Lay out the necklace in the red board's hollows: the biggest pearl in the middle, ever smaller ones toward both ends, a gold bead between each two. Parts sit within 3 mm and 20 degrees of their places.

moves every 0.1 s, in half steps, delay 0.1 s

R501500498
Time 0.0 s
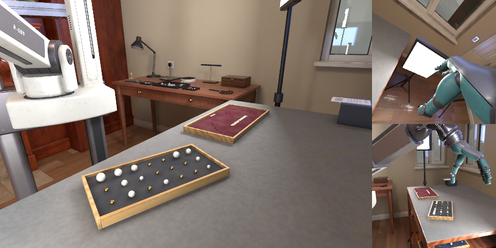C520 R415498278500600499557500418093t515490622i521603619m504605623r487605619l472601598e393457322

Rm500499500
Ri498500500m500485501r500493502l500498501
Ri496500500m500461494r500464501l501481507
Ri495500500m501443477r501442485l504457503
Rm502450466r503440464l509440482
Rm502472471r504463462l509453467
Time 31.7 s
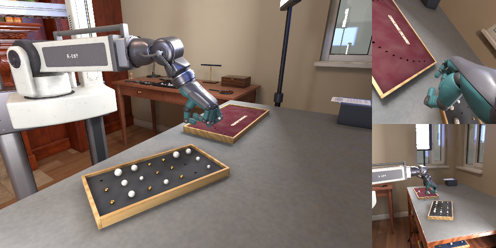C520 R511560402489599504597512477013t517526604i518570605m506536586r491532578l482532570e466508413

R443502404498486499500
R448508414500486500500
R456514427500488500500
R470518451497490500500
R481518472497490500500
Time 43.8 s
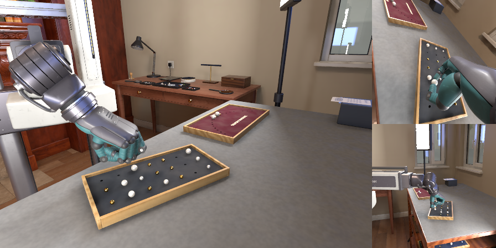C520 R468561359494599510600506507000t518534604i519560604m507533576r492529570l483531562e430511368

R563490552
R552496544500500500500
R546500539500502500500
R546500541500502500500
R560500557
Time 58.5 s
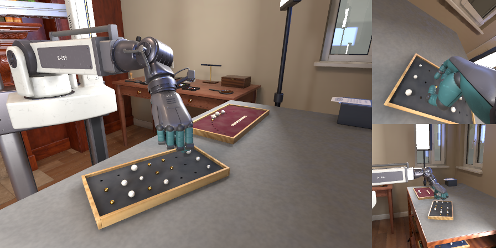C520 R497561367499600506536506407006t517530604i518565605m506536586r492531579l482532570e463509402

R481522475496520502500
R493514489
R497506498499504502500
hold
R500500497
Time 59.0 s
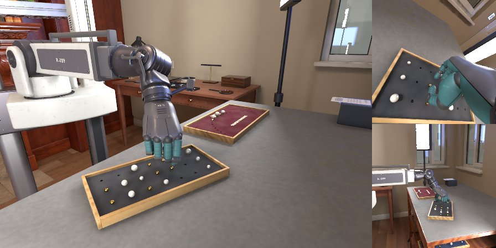C520 R493564362499600505525505403006t517530604i518565605m506536586r492531579l482532570e462513399

R500502497t500501500i500498499
R498510496t500505500i501495499
R498520496
R500524497i501496499
R498522499t500502500i500496499
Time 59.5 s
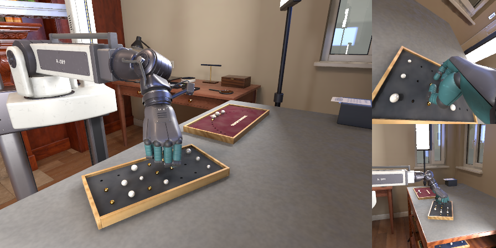C520 R493567362499600505525505403000t518534604i519561604m506536586r492531579l482532570e462514399

R498516499i500496499
Rt500502500i500496499
R500502497t500503500i501496499
Rt500504500i501496499
Rt500501500i500500501
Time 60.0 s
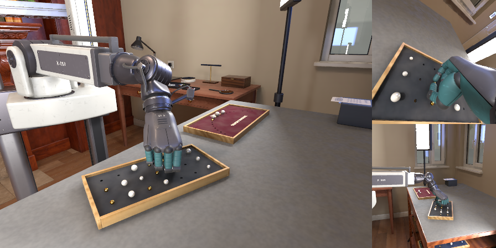C520 R493570362499600505525505403000t517537604i520555603m506536586r492531579l482532570e462517399

Rt501501498i500499499m500500498r500500497l500500499
Rm501499496r500499496l501499497
R500500497t500502499i500497499m501498496r500499496l501499496
R500498497i500498499m500498496r500499496l501499496
R500496497m500499496r500499496l501500497
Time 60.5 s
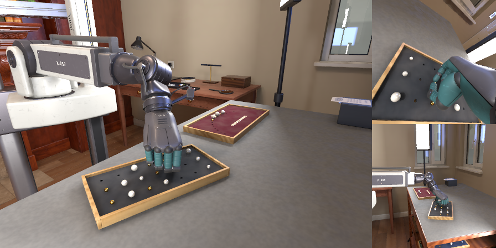C520 R493570362499600505525505403000t518538604i520554603m507534583r492530575l482531567e462517399

R500492497r500499496l501500498
R498486499m500500497r500499496
R498480499r500500497
R498478499
R500486497
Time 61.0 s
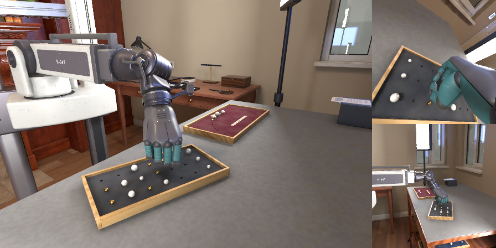C520 R493566362499600505525505403000t518538604i520554603m507534578r492529571l483531563e462515399

hold
hold
hold
R502486507500496500500
R508474519502490501500
R521474542503486500500
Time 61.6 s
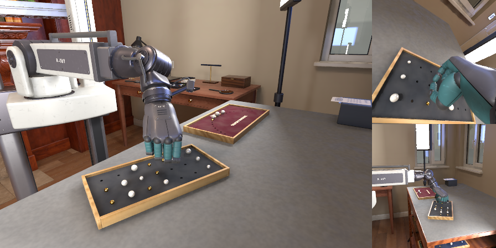C520 R493564363499600505526505404000t518538604i520554603m507534578r492530571l483531563e462512399

R530482562503486500500
R538490578502484501500
R541496583503482502500
R543500585504482501500
R542500586504482501500
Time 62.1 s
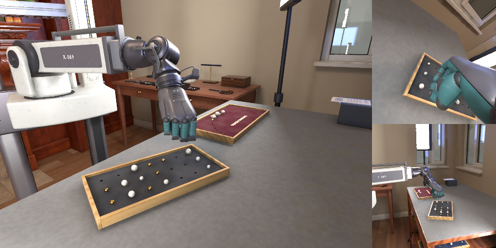C520 R501560380497600506539507408000t518538604i520554603m507534578r492530571l483531563e466509411

R540500585504484501500
R540500585504484501500
R543500585503482500500
R543500585502482501500
R542500586503482502500
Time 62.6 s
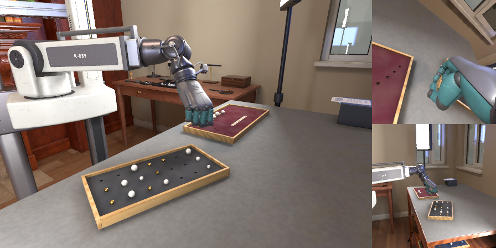C520 R512560403494600507553509415000t518538604i520554603m507534578r492530571l483531563e473508427

R542500586504482501500
R542500586504484501500
R541500583504484501500
R541498583504482501500
R542498586504482501500
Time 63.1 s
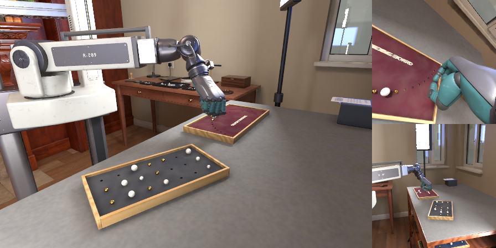C520 R523560426491599507565511425000t518538604i520554603m507534578r492530571l483531563e482508443

R542500586504482501500
R542500586504482501500
R543500585503484500500
R541502583503484500500
R538508578504484501500
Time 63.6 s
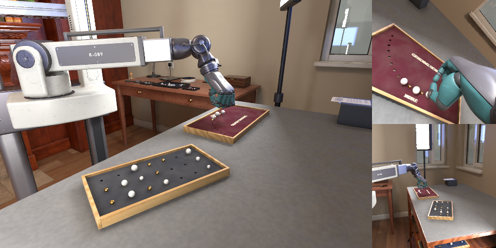C520 R534560450489599508576513436000t518538604i520554603m507534578r492530571l483531563e491507459

R532514566504484501500
R523522546503486500500
R513530528503488500500
R506530512503492500500
R502526501
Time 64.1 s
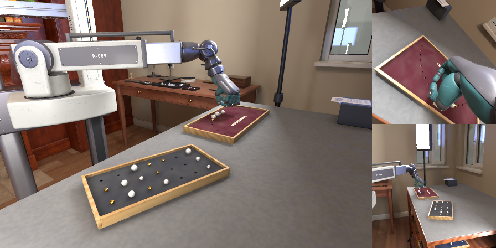C520 R541564465487599508583515447000t518538604i520554603m507534578r492530571l483531563e498511469

R500518497
R500512497
hold
hold
hold
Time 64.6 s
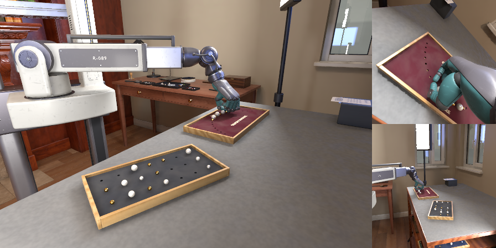C520 R542569466487599508584515448000t518538604i520554603m507534578r492530571l483531563e498515469

hold
R500500497
R501502496t500501500i500499500r500500499l501500500
Rt500499500i500501500r500500501l499500500
Rr499500500l500500501
Rt500498500r500500499l500500501
Ri500502501r500500499l501500500
